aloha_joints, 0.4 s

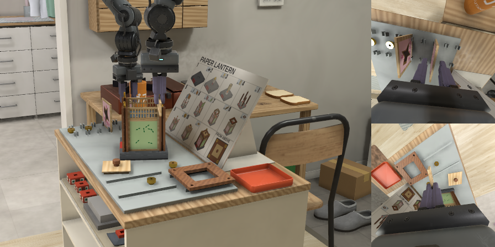R joints 85 38 -120 119 -62 -19 97, 338 -181 1003, 0 0 -100, -94 33 0, 4. L joints 71 42 -121 85 -45 -10 43, 426 302 871, 0 0 -100, 100 0 0, 31. Torso joints 779. Base. Camera -182 -1397 1362, 42 85 -31, 90 -44 2
[1.244, 0.726, -2.119, 1.477, -0.791, -0.179, 0.747, 0.33, 1.483, 0.661, -2.092, 2.076, -1.088, -0.328, 1.692, 0.04, 0.779, 0.000, 0.000, 0.000]

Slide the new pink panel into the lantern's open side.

[1.242, 0.726, -2.116, 1.474, -0.791, -0.179, 0.753, 0.00, 1.483, 0.661, -2.092, 2.077, -1.088, -0.328, 1.692, 0.00, 0.779, 0.000, 0.000, 0.000]
